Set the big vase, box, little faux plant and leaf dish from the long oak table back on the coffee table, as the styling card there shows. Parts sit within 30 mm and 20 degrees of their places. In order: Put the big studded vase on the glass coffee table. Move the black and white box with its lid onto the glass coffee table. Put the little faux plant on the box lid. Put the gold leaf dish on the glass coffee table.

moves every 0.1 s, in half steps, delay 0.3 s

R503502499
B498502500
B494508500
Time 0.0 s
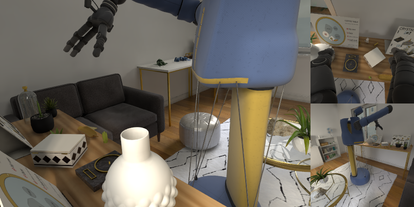C519 R439516443454574450426499567152t500408677i515590678m485590678e448437587

B489515500
B483523501
B477530501
B472537501
B467543501
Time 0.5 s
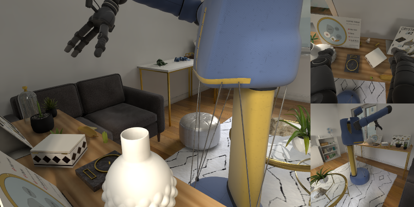C519 R443516437454573450426500567152t500408677i515590678m485590678e453437581

B463549502
B461553502
B459555502
R501502496 B457557502
B456558502
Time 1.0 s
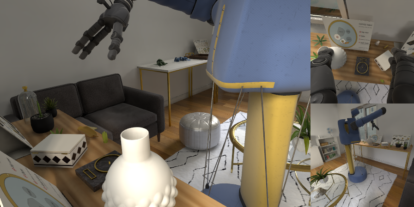C519 R461516413454573450426499567152t500408677i515590678m485590678e469437557

B456558502
B458556502
B460553502
B463549502
B466544501
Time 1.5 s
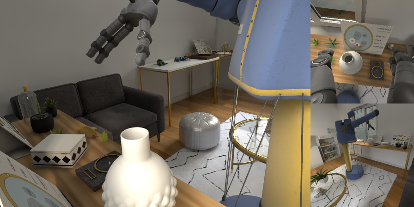C519 R483516382455574450425499566152t500408677i515590678m485590678e490437527

B471539501
B476532501
B481525501
B487517501
B493509500
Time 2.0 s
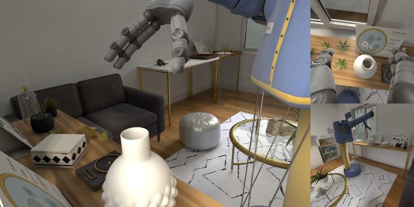C519 R500516358455574450425499566152t500408677i515590678m485590678e506437504

hold
hold
hold
hold
hold
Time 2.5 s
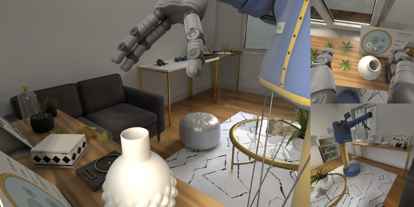C519 R503516354455574450425499566152t500408677i515590678m485590678e510437499

hold
hold
hold
R502516507503500499500t500505500i500495500m500495500
R502530518503502497500t500512500i500488500m500488500
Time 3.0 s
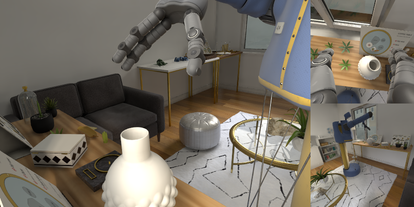C519 R503516354455574449425499566152t500408677i515590678m485590678e510437499

R501552532506504494500t500511500i500489500m500489500
R499568544509506493500t500510499i500490499m500490499
R496584554510506491500t500507499i500490499m500490499
R496592558510506489500t500506500i500489500m500489500
R500588555510506489500t500506500i500488500m500488500
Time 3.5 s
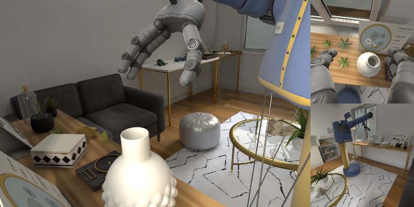C519 R503525361457577454426499568133t500421677i515577678m485577678e508441502

R500576549510504491500t500507500i500495500m500495500
R501556534508504494500t500508500i500495500m500495500
R501538522506502496500t500508500i500497500m500497500
R501520509t500503501i500493500m500493500
R501508503t500499500i500498500m500498500
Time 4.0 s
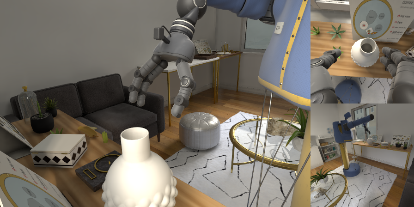C519 R502546375461584461429500571109t500432677i515564678m485564678e505452508

R503502499t500499500i500498500m500498500
Rt500513500i500492500m500492500
Rt500503500i500502500m500502500
Ri500503500m500503500
R503502497
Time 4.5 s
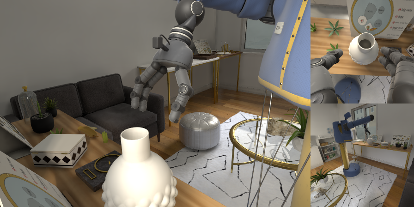C519 R502548376462585462430500571098t500437677i515558678m485558678e505453509

R504502495
hold
hold
R503502497
hold
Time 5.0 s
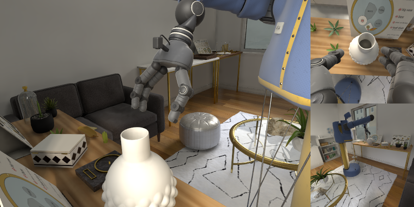C519 R502548376462585462430500571100t500438677i515560678m485560678e505453508

R496506499t500506500i500495500m500495500
R484516498500502500500
R471532492i500495500m500495500
R462552482i500497500m500497500
R464564475
R471566473t500501500
R479554476t500500499i500497500m500497500
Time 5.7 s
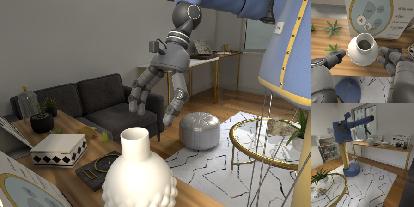C519 R498552375462585463430500572090t500443677i515556678m485556678e503458508

R484542479t500506500i500493500m500493500
R488532485t500502500i500498500m500498500
R489530488t500500501i500502500m500502500
R493520489t500498500
R498510493
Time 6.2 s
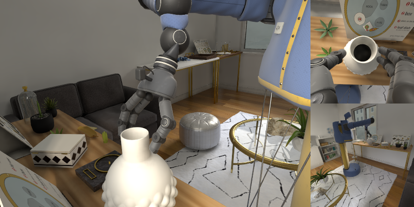C519 R491566369462585463430500572082t500446677i515551678m485551678e502468504

Ri500501500m500501500
hold
R503502497
hold
hold
hold
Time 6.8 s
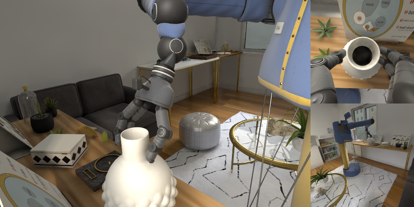C519 R490570368462585463430500572086t500445677i515554678m485554678e501470503

hold
R503502497t500508500i500492500m500492500
Rt500512500i500488500m500488500
Rt500512500i500488500m500488500
Rt500512500i500488500m500488500
Rt500503500i500499500m500499500
Rt500510498i500492499m500492499
Rt500522494i500484496m500483496
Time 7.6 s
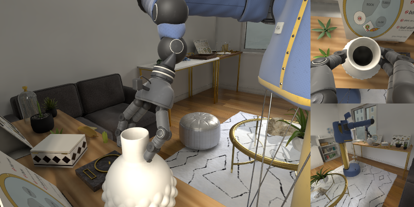C519 R489570368462585463430500572065t500456677i515543678m485545678e501470502

Rt500530490i500476494m500475494
R503490499t500529491
R503472499t500531490i500474494m500473494e504472501
R503444497t500530491
R503416497
R506406500
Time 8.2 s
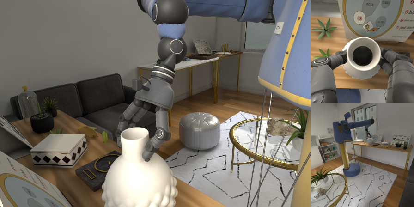C519 R490569368462585463430500572061t500459676i515542678m485544678e502469502

R506422502
R504452501
hold
R501492498
hold
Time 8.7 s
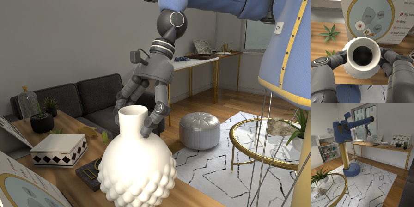C519 R490552367462585463430500572061t500459676i515542678m485544678e504457504

hold
hold
hold
R506494502
hold
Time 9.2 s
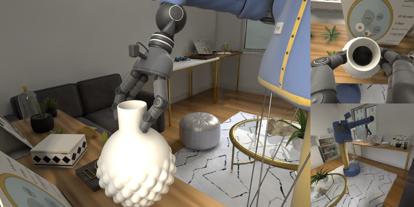C519 R489551367462585463430500572061t500459676i515542678m485544678e504457503

R504494501
hold
hold
R500492519502504501500
R491492543502508501500
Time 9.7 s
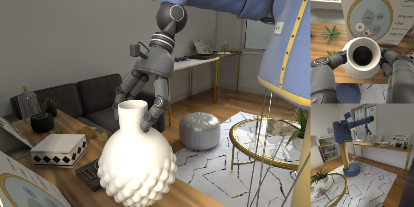C519 R490551368462585463430500572061t500459676i515542678m485544678e504457504

R482490574500512500500
R477490600500516500500
R472488620500518500500
R472488628502520501500
R475488629502522501500
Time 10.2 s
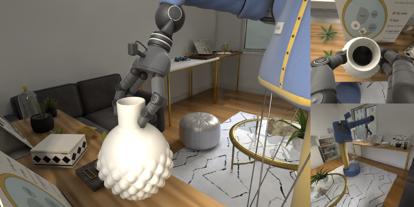C519 R487550378460585465435500576061t500459676i515542678m485544678e504456515

R480490629502522501500e522486599
R484492630502522501500e527486603
R489494632503524499500e530488600
R496498632503524499500e533494599
R498502631503524499500e537494600
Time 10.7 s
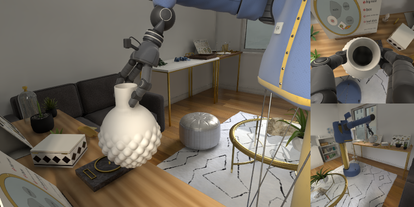C519 R479549412454585473450500587061t500459676i515542678m485544678e509454542

R502508632502524501500e540498597
R506512632502524501500e545494594
R514520628503524499500e551470584
R517524627503524499500e552474580
R521528620503524499500
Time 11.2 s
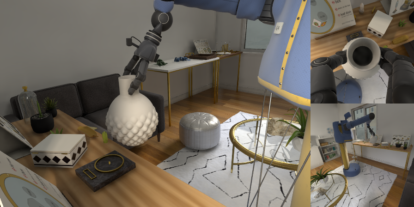C519 R478551447450585484469500595061t500459676i515542678m485544678e518454568

R525534615503524499500e542538585
R528542614502524501500e545544584
R529546616502524501500e550538581
R533546616503524499500e554530576
R540548614503526499500e554536574
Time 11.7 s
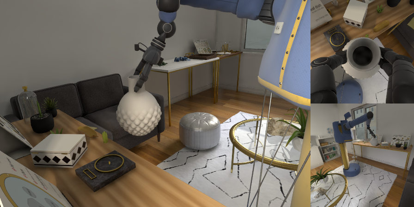C519 R482560480448585495490500599061t500459676i515542678m485544678e530457589

R545548613502526501500e561534575
R547548612502526501500e565532574
R549548613503526499500e569532573
R552546612501528498500e571534568
R554544610501528498500e578532568
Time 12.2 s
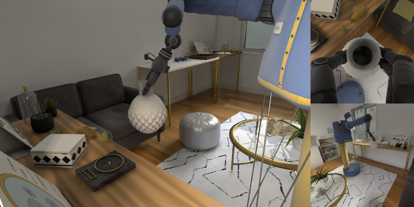C519 R491573511448585507512500599061t500459676i515542678m485544678e545467608

R559546608503528499500e582534567
R563546605503528499500e585534564
R564544606502530501500e589534561
R565542604502530501500e590530557
R570544603503530499500e596530553
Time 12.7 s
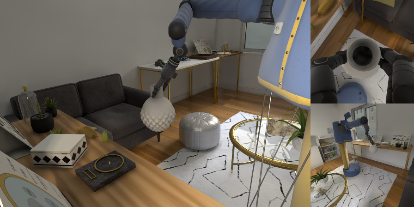C519 R504587541452586519536499593061t500459676i515542678m485544678e564477624

R570542601501530498500e602526553
R573540600501530498500e607522551
R575538599502532501500
R578542598502532501500
R579540596501532498500
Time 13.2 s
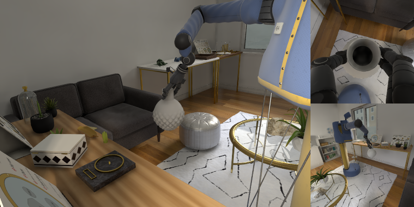C519 R521600569459586531559499581061t500459676i515542678m485544678e588484638

R580538596501532498500
R584536593500532500500
R586536592500532500500
R586536592500532500500
R587534590501532498500
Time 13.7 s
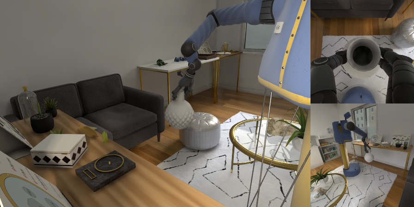C519 R541612595470586541580499561061t500459676i515542678m485544678e616491646

R589534589501532498500e621510505
R591532585500530500500e624510497
R593534584500530500500e627512494
R604532590502532501500
R609530587500532500500
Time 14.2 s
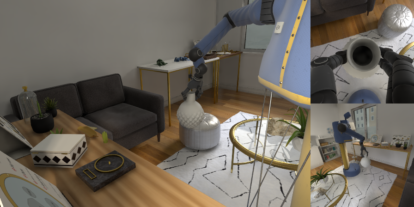C519 R563623620483586548594498535061t500459676i515542678m485544678e644494648

R602530578500530500500
R602528577500530500500e605502478
R603528575500528500500
R607528570500528500500e597504473
R610526567500528500500
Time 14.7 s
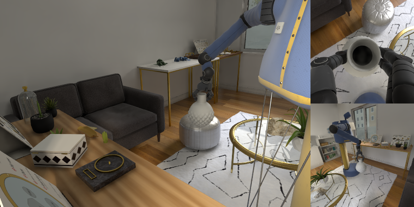C519 R589633642497586550600499509061t500459676i515541678m485543678e672494645

R613524564500528500500
R614522562500528500500e579500469
R617522559500528500500e580504467
R619522553500526500500e573502467
R621520549500526500500e565498468
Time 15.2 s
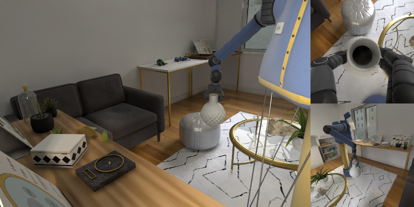C519 R618642661510587549599498483061t500459676i515541678m485543678e693494638

R622520545500526500500e562498469
R623518542500526500500e556498469
R627516537500526500500e556496469
R627512532500524500500e552496467
R628512528501524498500e551500469
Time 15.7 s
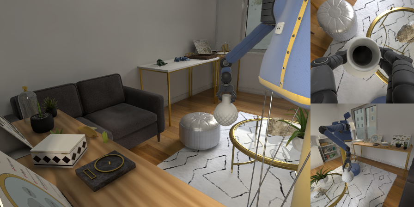C519 R649650675521587545591498460061t500458676i515541678m485543678e710494630

R630510523501524498500e549500469
R627508518500524500500e553504464
R622504514500522500500e558512457
R612504508500520500500e553518457
R587500505500516500500e533510472
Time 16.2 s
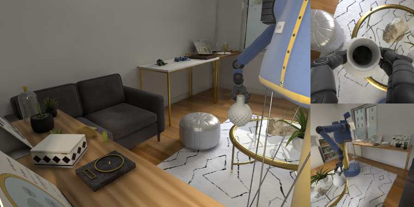C519 R683655683531587539580498440061t500459676i515541678m485543678e724494621

R558498504500512500500e515504486
R527494503e503500497
R505494498e497500501
Re497498503
R497492497
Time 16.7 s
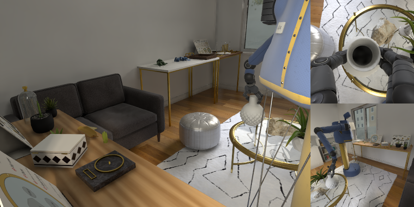C519 R707658685536587533570498429061t500459676i515541678m485543678e733497614

hold
R506502502
R517516506
R534536512501500498500e496530501
R547552517e494548498
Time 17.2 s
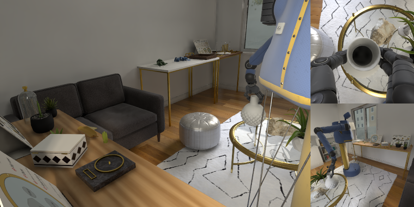C519 R707658685536587533570498429061t500459676i515541678m485543678e733497613

R555558517e499562491
R552556516e514580473
R536544511e521576465
R525532502500500500500e515568469
R511520500e504550482
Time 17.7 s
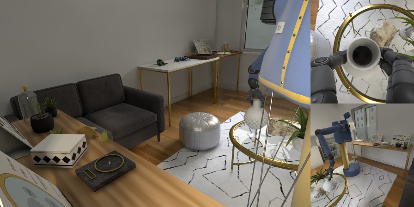C519 R719671690537587533570497429061t500459676i515541678m485543678e734510610

R505516498e500542487
R503516499e500538487
R503516497e500534489
R499508496e498524495
R497498497e493512502
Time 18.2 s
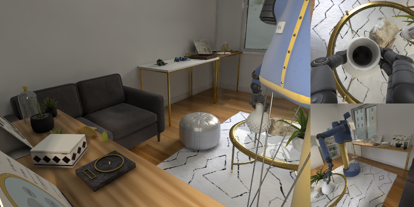C519 R724680692537587533570497429061t500458676i515541678m485543678e737522604

Re492510504
hold
R499504502t500525493i500481496m500480496
Rt500516496i500487498m500487498
R498504499t500491503i500511501m500510501
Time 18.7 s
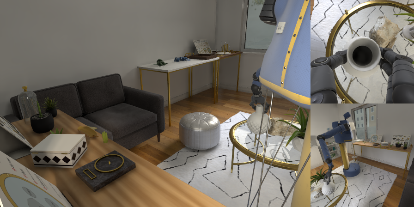C519 R724682691537587533570497429061t500459676i515541678m485543678e738525602

Rt500452498i500542498m500541499
Rt500430486i500563489m500567486
Rt500438479i500555486m500560481
Rt500465482i500532487m500535484
Ri500519489m500515490
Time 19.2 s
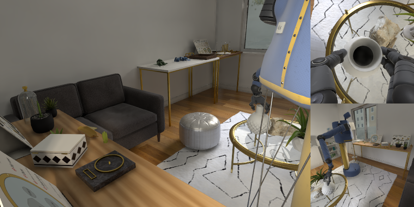C519 R724683692537587533570497429141t500417676i515579678m485582678e737525603

Ri500512493m500506496
Rt500497497
Rt500498498i500503498
R499498497t500505504i500497501m500497501
R492484493t500507506i500488507m500488507
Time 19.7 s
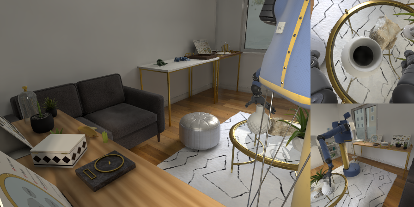C519 R724683692537587533570498429152t500382658i515618661m485618660e737525603

R484464486t500507506i500489507m500489507
R469438474t500506504i500496502m500495503
R451418464500498500500t500502501i500498501e520446497
R424416458500494500500t500503502i500496502m500497501e512450502
R402426454500490500500t500499500i500498501m500498501e500458511
